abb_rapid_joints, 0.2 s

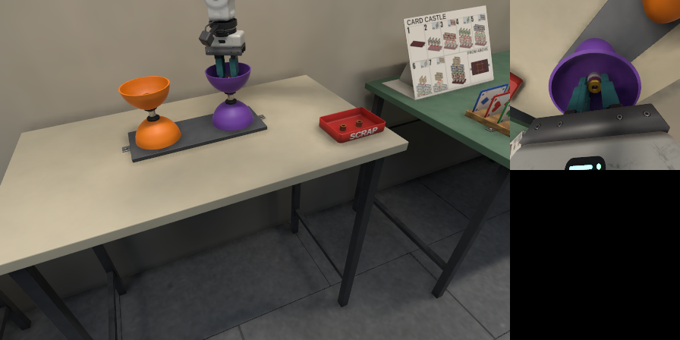R joints 33 78 -97 86 -101 82 -91, 820 114 139, 0 0 -100, 56 83 0, 25. Torso joints 547. Base. Camera 20 346 461, 74 -27 -61, -38 -93 -5
MoveAbsJ [33.1,78.3,-97.5,86.1,-101.5,81.8,-91.2], vmax, fine, tool0;
g_MoveTo 24.6;
Set_torso [546.9];
Set_base [0.0,0.0,0.0];

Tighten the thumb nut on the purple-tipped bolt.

MoveAbsJ [33.2,77.0,-95.9,86.3,-102.9,83.4,-63.3], vmax, fine, tool0;
g_MoveTo 0.0;
